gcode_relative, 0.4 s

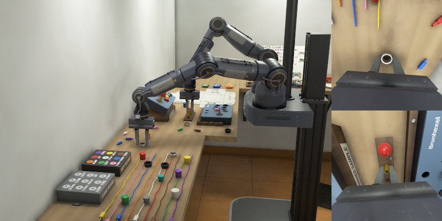R 485 -112 36, 0 0 -100, -100 -1 0, 14. L 635 390 23, 0 0 -100, 100 0 0, 33. Base. Camera 197 1953 640, 20 -94 -28, -98 -20 -2

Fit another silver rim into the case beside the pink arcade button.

T1 G91 G1 X0.0 Y0.4 Z6.9 A0.0 B0.0 C0.0 S10.5
T2 G91 G1 X0.2 Y-0.2 Z6.1 A-0.1 B0.1 C0.0 S22.7
